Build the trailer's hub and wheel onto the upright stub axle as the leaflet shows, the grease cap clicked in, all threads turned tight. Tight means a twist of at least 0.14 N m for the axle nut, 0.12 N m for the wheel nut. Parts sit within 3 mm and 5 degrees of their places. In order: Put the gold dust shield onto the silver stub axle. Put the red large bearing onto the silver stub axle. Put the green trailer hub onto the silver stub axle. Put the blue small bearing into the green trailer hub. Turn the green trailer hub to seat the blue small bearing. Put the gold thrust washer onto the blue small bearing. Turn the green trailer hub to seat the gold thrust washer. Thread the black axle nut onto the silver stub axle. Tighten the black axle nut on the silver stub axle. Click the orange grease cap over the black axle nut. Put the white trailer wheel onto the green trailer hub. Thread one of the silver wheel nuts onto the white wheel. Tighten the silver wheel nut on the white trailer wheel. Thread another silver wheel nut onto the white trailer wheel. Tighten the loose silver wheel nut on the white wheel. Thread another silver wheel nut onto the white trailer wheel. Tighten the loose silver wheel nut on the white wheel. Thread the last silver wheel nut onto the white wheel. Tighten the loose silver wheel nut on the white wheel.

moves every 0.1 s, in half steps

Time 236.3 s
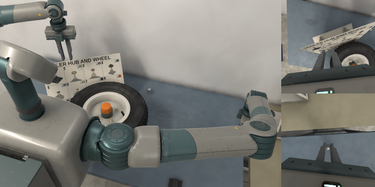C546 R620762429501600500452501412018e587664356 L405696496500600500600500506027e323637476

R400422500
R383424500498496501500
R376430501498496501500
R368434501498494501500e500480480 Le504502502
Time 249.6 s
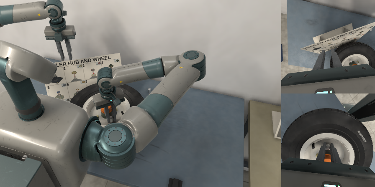C546 R463737431500600500405500469018e546653431 L405696496500600500600500506027e323637476

R489498496500648500500e494518505
R489498498500650500500e492512506
R492498499500624500500
R494498499500580500500
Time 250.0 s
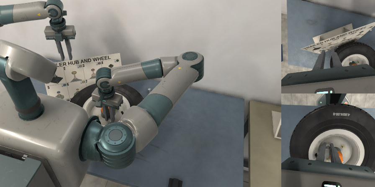C546 R461737431500600500411500545018e545655432 L405696496500600500600500506027e323637476

R497498500500536500510
R499498498500512500507
hold
hold
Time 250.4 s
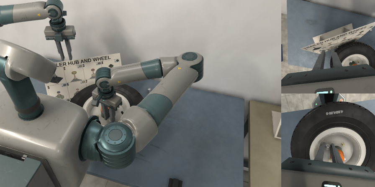C546 R461737431500600500415500553025e544655432 L405696496500600500600500506027e323637476

R502500496500474500500
R506500495500430500500
R508498494500388500500e508492494
R512498496500364500500e511486492
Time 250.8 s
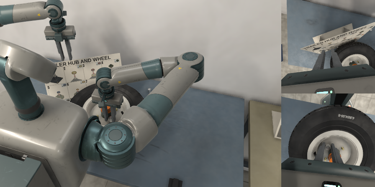C546 R462737431500600499401500517025e545655432 L405697496500600500600500506027e323637476

R510498497500354500500e508480494
R510498500500352500500e508482494
R510498503500352500500e508484494
R508500504500352500500e506488495
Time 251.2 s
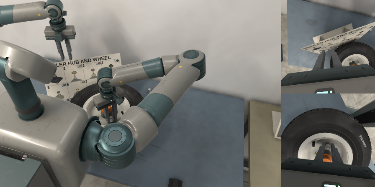C546 R463737431500600500415500447025e546652431 L405696496500600500600500506027e323637476

R508498507500352500500e506484495
R505498506500352500500e505486496
R504498505500376500500e505490496
R501498502500420500500
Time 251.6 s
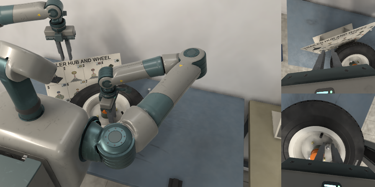C546 R464737433501600500487500401025e546650430 L405697496500600500600500506027e323637476

hold
hold
hold
hold
R502500499500500500475
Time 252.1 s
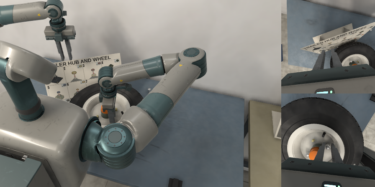C546 R464737433501600500496500400025e546649430 L405696496500600500600500506027e323637476

hold
hold
hold
R500498497500508500500
R501500494500546500500
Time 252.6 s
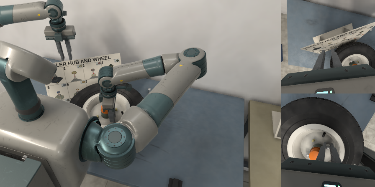C546 R464737433501600500496500400018e546649430 L405696496500600500600500506027e323637476

R498500491500592500500e504512499
R497500490500626500500e504514499
R494500489500642500500e501512502
R493500490500646500500e501516502
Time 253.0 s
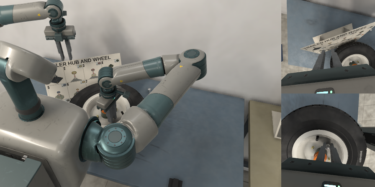C546 R464737432500600500450500414018e546651430 L405696496500600500600500506027e323637476

R491500492500648500500e500516503
R490500493500650500500e498516504
R489500496500650500500
R489500498500650500500
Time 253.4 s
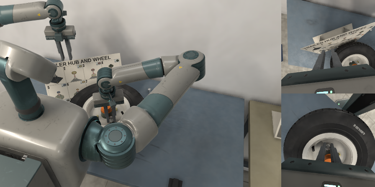C546 R462737431500600499401500490018e545653431 L405696496500600500600500506027e323637476

R490500500500640500500e495520504
R493500500500602500500
R496500498500556500510
R499500498500522500507
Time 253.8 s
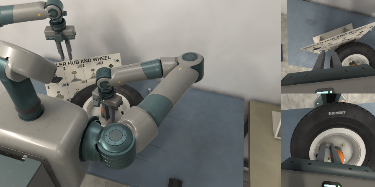C546 R461737431500600499414500551029e545656432 L405696496500600500600500506027e323637476

hold
hold
R500498497500492500500
R504498495500454500500
